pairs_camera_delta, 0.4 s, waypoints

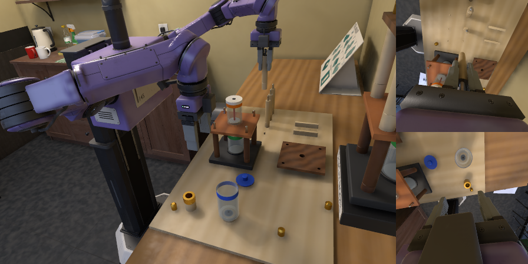R 4 11 666, 11 84 53, -39 53 -76, 70. L 237 -232 937, 10 84 53, 92 13 -38, 19. Base. Camera 627, -10 -84 -53

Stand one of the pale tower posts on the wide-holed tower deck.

R: position x=+0 y=+0 z=+0 | L: position x=-79 y=-18 z=-74 rotation rx=+0.1 ry=+0.0 rz=+0.0 grip=-19
